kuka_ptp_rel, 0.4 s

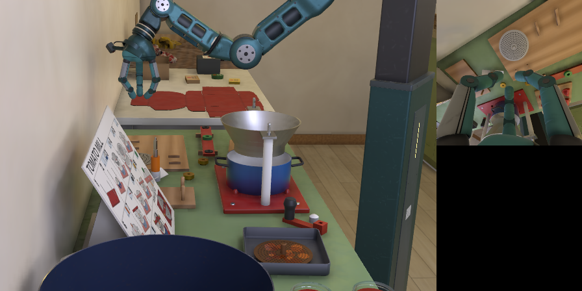R joints -32 42 82 23 -90 150, 519 330 979, -1 0 -100, -36 -93 0, 26, tips 0 -21 152, 18 10 152, -19 11 153. Torso joints 690. Base. Camera -557 1666 1356, 50 -82 -30, -85 -53 2

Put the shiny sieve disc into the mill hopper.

PTP_REL {A1 2.60, A2 -1.30, A3 -16.26, A4 1.37, A5 15.85, A6 -7.20}
GRIP(25.9)
